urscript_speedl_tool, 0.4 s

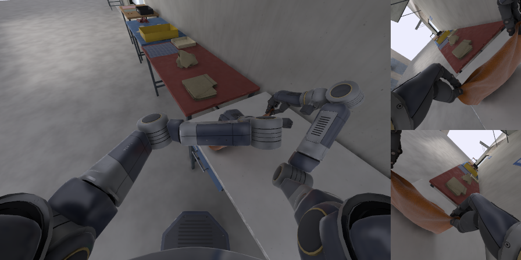R 340 417 437, -12 98 18, -54 -22 81, 0, tips 15 37 125, 22 50 126, 2 49 125, -12 47 122, -28 49 110. L 142 418 338, -6 98 21, 21 22 -95, 2, tips 18 -36 125, 22 -54 127, 9 -53 127, -13 -47 122, -27 -49 109. Base. Head 0 52. Camera 1483, 0 79 62, 100 0 0

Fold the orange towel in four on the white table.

speedl(in_tool([0.008, -0.090, 0.054, 0.08, 0.00, 0.00]), a=5) # right
rq_move(255) # right
set_thumb([0.000, 0.000, 0.000]) # right
set_index([0.000, 0.000, 0.000]) # right
set_middle([0.000, 0.000, 0.000]) # right
set_ring([0.000, 0.000, 0.000]) # right
set_little([0.000, 0.000, 0.000]) # right
speedl(in_tool([0.020, 0.087, 0.054, -0.08, 0.01, 0.07]), a=5) # left
rq_move(255) # left
set_thumb([0.000, 0.000, 0.000]) # left
set_index([0.000, 0.000, 0.000]) # left
set_middle([0.000, 0.000, 0.000]) # left
set_ring([0.000, 0.000, 0.000]) # left
set_little([0.000, 0.000, 0.000]) # left
set_base([0.000, 0.000, 0.000])
set_head([0.00, 0.00])
